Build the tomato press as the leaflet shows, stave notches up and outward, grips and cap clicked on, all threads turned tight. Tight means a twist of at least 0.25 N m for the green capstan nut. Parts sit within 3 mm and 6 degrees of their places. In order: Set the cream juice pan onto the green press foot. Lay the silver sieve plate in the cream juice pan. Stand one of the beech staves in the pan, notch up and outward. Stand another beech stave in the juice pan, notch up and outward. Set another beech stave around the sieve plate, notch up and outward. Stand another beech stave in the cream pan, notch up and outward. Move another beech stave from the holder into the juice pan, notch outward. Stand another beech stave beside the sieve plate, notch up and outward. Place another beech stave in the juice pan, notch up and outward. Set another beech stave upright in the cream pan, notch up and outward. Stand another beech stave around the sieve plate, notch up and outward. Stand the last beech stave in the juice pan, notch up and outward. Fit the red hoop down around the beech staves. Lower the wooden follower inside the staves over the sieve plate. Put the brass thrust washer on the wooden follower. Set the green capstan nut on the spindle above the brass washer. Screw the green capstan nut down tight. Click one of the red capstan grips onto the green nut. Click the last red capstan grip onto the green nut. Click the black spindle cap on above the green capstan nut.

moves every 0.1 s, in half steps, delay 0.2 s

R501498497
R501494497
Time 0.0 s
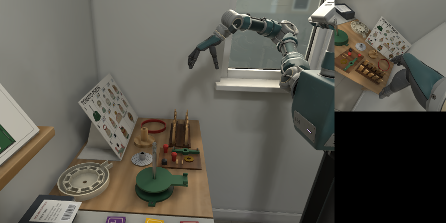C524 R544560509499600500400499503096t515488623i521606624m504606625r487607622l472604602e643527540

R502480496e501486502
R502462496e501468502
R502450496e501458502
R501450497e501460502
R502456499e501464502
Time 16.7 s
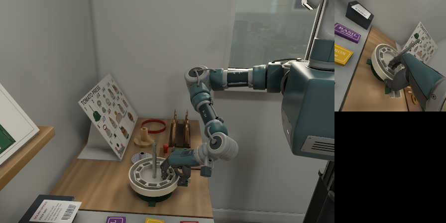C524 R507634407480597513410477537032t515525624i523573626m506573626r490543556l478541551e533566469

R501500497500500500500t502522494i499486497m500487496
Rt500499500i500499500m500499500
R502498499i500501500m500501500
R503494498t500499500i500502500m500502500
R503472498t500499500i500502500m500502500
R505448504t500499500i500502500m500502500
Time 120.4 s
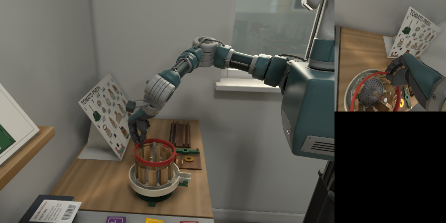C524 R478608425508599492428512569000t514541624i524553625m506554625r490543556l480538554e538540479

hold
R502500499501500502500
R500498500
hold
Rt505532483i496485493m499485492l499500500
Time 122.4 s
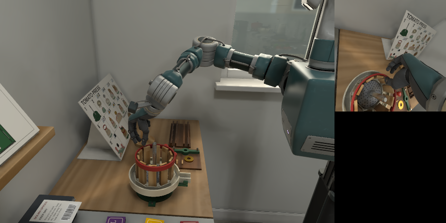C524 R478605425505600494428508569017t515531624i524563625m506563625r490541564l478539558e538538478

Rr500499501
hold
R502514496501496502500
R502528496501492502500
R504534495501490502500
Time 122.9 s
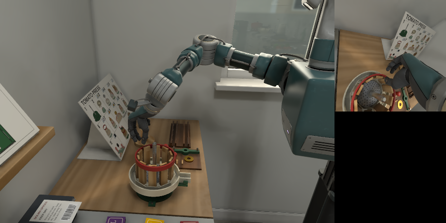C524 R478606425505600495427507568017t515531624i524563625m506563625r490540566l478539559e538538478

R502530496500492500500
R502524496
R501518497
R502508496501500502500
hold
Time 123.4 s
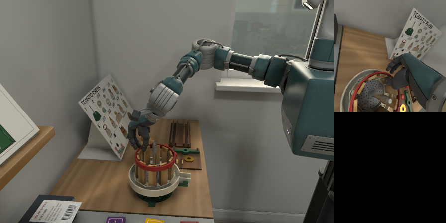C524 R478613424505600495424507564017t515530624i524563625m506563625r490540566l478539559e538542479

hold
hold
Rt500504500i500496500m500496500
hold
Rt500504500i500496500m500496500
Rt500504500i500496500m500496500
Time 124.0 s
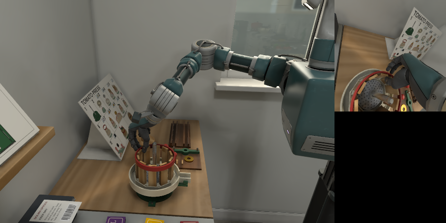C524 R478614424505600496424506564011t515533624i524559625m506559625r490540566l478539559e537542479

Rt500499500i500496500m500496500
Ri500495500m500501500
R501500497t501506498i500498499m500498499
Rt502522493i498493497m500492496r500500498l501501499
Rt505536484i497486493m499485492r500500497l501501497
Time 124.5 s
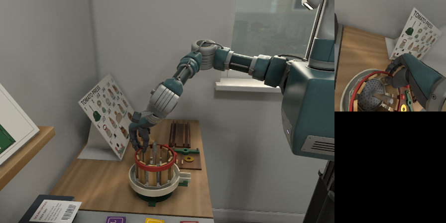C524 R478614424504600496424506564009t515533624i524556626m506558625r490540566l478539559e537542479

Rt507542476i496480490m499480488r500500497
Ri496479489m499480488r500500497l501500498
Rt507535479i496479490r500500497l500500498
R502496499497500495500i498478489m500482490r500500497l500500498
R500490500488500486500r500500497l500501498
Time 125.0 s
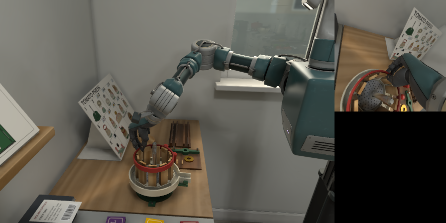C524 R478614424505600495424506564000t514541622i523555625m505554623r490540561l479540555e537542479

R497482499486500483500i496480490r500501497l500501498
R496474498491500490500
R497470495497500495500t507536478m499481489r500501498l500501498e502484499
R498468497e502482499
R498474497499500498500e501486497
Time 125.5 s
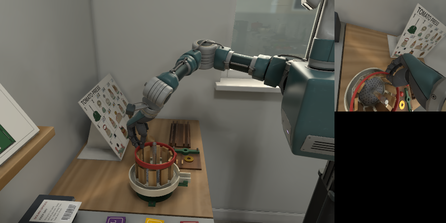C524 R478610424513598488425518564000t514541623i523553624m506555624r490541557l478541552e538541480

R501486497r499501499
hold
hold
hold
Rt508536478m499481488r500501499l502497503
hold
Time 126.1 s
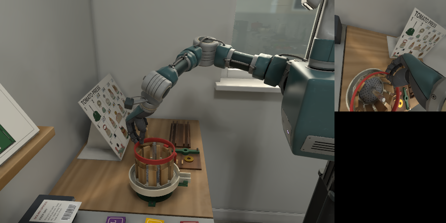C524 R477606424514598488425519563000t513541623i523553624m505555624r490542556l478541551e539539480

hold
hold
hold
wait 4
R504500499506504498500
R504504499511508498500
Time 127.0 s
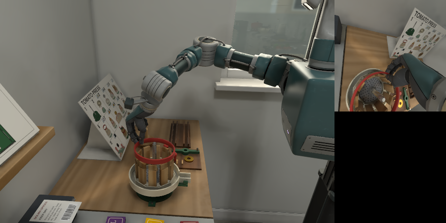C524 R477606424514598488425519563000t514540623i523553624m506555624r490543556l479538554e539539480

R503510498509506499500
R503516498506502501500
R504518499505500504500
R503514498506500508500
hold
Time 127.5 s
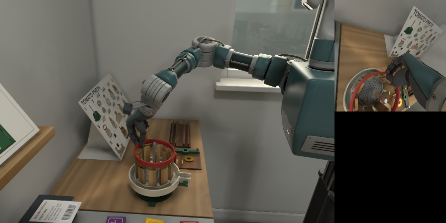C524 R478609424514599493427514567000t514540623i523553624m506555624r490543556l479538554e537540477

hold
hold
R502502499t505528485i497485493m499485491l500499500
Rt502510496i499495498m500495497l500500501
Rt500499500i500501500m501501500l500501500
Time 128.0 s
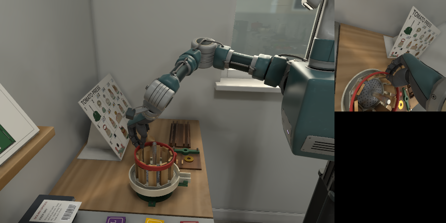C524 R478611424510599496427510567000t514540623i523553624m506555624r490543556l479538554e537540477

R501496497i499502500m503502501l500501500
Rt500499500i499502500m501502501
R501496497t500496500i500503500m500503500r500499501l501500501
Rt501492501i500506501m500506501r500498504l500500503
R502496499i501506501m500506501r500497505
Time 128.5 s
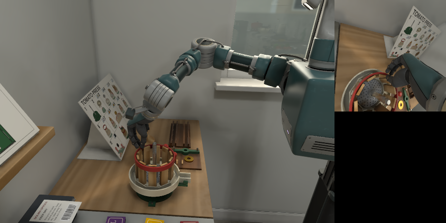C524 R478611424510599495427511567002t514538623i523556624m506556625r490543556l479539554e537540477

R503490498r500499506l500500503
R502484496i500502500l501501503
R502478496i500501500r500500502l501500502
R501474497i500501500r500500502
R502480499r500500502l500500501
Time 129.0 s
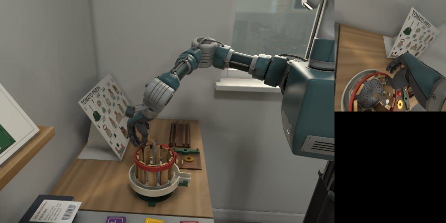C524 R478609424510599495427511567016t515531624i524562625m506563625r490541563l479539559e537539477

Rr500500502
Rr500500502
hold
R500496500t500496501i500503500m500503500
R500482514503504501500t500491501i500509500m500509500
R500472536502506503500t500486500i500514500m500514500e516482520
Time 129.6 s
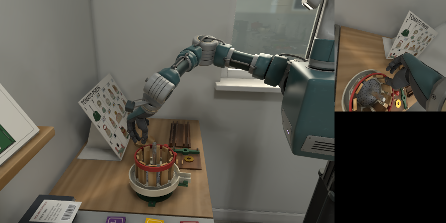C524 R478605425510599495427511567017t515531624i524563625m506563625r490540566l478539560e537538478

R500494568502510503500t500487500i500513500m500513500e527490540
R501524594502514503500
R499540607502516503500
R499542607503514505500
R500542604503514505500e538520549
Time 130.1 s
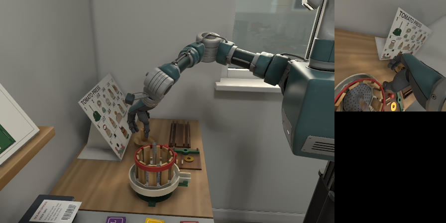C524 R477606441508600496433508574049t515515625i524579625m506579625r490540566l479539560e544538488

R502542603503516505500e537520545
R499540602504516507500e533524538
R498542605504516507500e535524537
R498542605503514505500e530522530
R499538599503514505500
